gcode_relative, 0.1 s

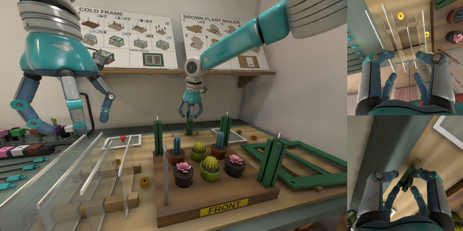R 653 -210 951, 26 -1 -96, -94 24 -26, 40, tips 0 -27 123, 27 0 123, 0 26 123, -27 0 123. L 392 98 1040, 0 0 -100, 48 -88 0, 61, tips 0 38 123, 37 0 123, 0 -37 123, -37 0 123. Base. Camera 168 -21 1109, 93 -22 -29, -23 -97 0

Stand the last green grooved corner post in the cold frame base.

T1 G91 G1 X0.0 Y0.0 Z0.0 A0.0 B0.0 C0.0 S35.1
T1 M100 (thumb) 0.0 4.1 0.0
T1 M100 (index) -3.8 0.0 0.6
T1 M100 (middle) 0.0 -4.1 1.1
T1 M100 (ring) 3.9 0.0 0.0
T2 G91 G1 X0.0 Y0.0 Z0.0 A0.0 B0.0 C0.0 S61.8
